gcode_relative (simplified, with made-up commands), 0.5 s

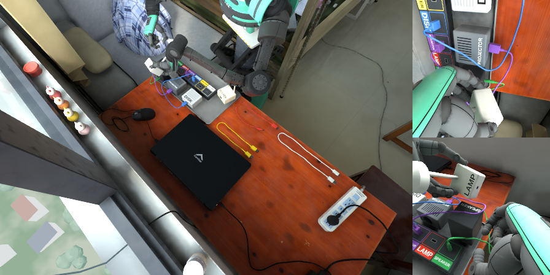R 459 -84 124, -20 47 -86, 92 38 0, 13, tips 17 27 106, 17 67 108, 6 43 74, -10 40 66, -22 39 59. L 546 64 147, 67 -62 -42, 53 -1 85, 55, tips 16 -14 124, 20 -84 125, 5 -84 126, -13 -80 122, -27 -78 109. Base. Camera 668 768 878, -18 -37 -91, -87 50 -3

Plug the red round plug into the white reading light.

T1 G91 G1 X0.0 Y0.0 Z0.0 A0.0 B0.0 C0.0 S12.4
T2 G91 G1 X-13.6 Y2.9 Z-0.9 A-7.9 B12.3 C13.7 S40.6
